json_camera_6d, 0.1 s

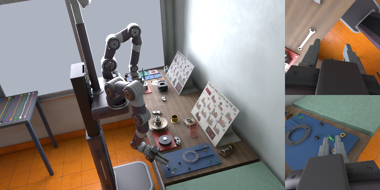R 147 416 1462, 84 45 -31, -52 51 -68, 15. L -39 -20 1877, 12 84 52, -73 43 -53, 57. Base. Camera 1188, -11 -84 -53
{"right": {"position": [0.147, 0.416, 1.462], "rotation": [0.148, -0.732, -0.665, -0.521, 0.513, -0.682], "gripper": 0.015}, "left": {"position": [-0.039, -0.020, 1.877], "rotation": [0.670, 0.320, -0.670, -0.732, 0.434, -0.525], "gripper": 0.057}, "base": [0.000, 0.000, 0.000]}

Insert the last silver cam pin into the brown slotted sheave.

{"right": {"position": [0.148, 0.423, 1.466], "rotation": [0.153, -0.732, -0.664, -0.526, 0.509, -0.682], "gripper": 0.015}, "left": {"position": [-0.039, -0.020, 1.877], "rotation": [0.670, 0.321, -0.669, -0.732, 0.434, -0.525], "gripper": 0.057}, "base": [0.000, 0.000, 0.000]}
